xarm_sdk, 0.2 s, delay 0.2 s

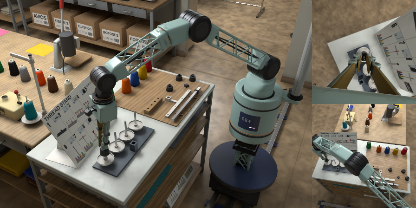R 938 -494 142, 9 -5 -99, -47 -88 0, 19. Camera 1784 256 1155, -71 -40 -58, -48 88 0
arm.set_servo_cartesian([937.7, -493.8, 142.3, 179.8, -5.8, -28.2])
arm.set_gripper_position(90)

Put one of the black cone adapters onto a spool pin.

arm.set_servo_cartesian([938.0, -494.0, 117.2, 179.8, -6.1, -28.2])
arm.set_gripper_position(0)
